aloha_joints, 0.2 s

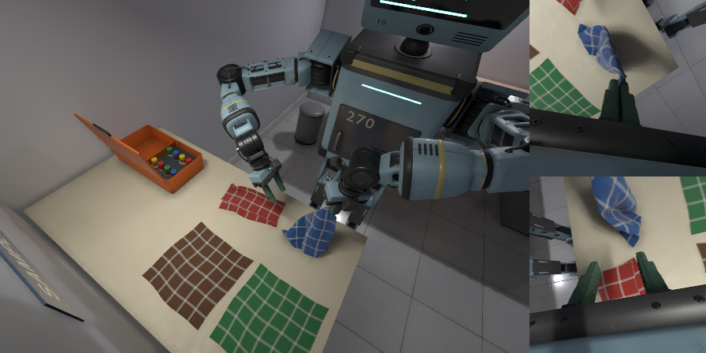R joints 72 61 -82 114 98 -57 -46, 374 -184 166, -2 57 -82, 100 1 -2, 51. L joints 116 14 -115 101 -68 64 -64, 383 13 242, -8 -8 -99, -63 77 -1, 2. Torso joints 519. Base. Camera 855 31 831, -58 -33 -74, -54 84 6
[2.029, 0.251, -2.001, 1.761, -1.191, 1.121, -1.112, 0.02, 1.263, 1.067, -1.430, 1.997, 1.717, -0.989, -0.795, 0.46, 0.519, 0.000, 0.000, 0.000]

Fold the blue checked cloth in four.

[2.062, 0.321, -1.960, 1.778, -1.117, 1.140, -1.041, 0.00, 1.235, 1.070, -1.406, 1.980, 1.777, -0.950, -0.857, 0.46, 0.519, 0.000, 0.000, 0.000]
